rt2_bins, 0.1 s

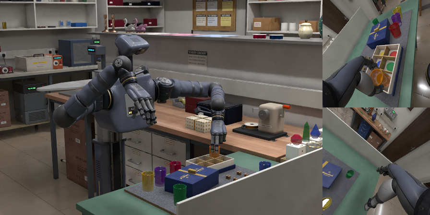R 549 -308 356, 0 0 -100, 100 0 0, 96, tips 15 -12 123, 21 106 124, 4 106 125, -13 107 122, -28 104 102. L 440 231 98, -1 0 -100, -68 74 0, 45, tips 15 -16 124, 24 -76 125, 6 -76 125, -10 -42 56, -22 -42 51. Base. Camera 1796 -1343 737, -73 66 -21, 67 74 -1

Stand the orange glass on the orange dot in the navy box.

0 128 128 128 128 128 128 0 128 128 128 128 128 128 128 128 128 128 128 128 128 128 128 128 128 125 128 128 128 175 128 128 128 128 128 128 128 128 128 128 128 128 128 128 128 128 128 128
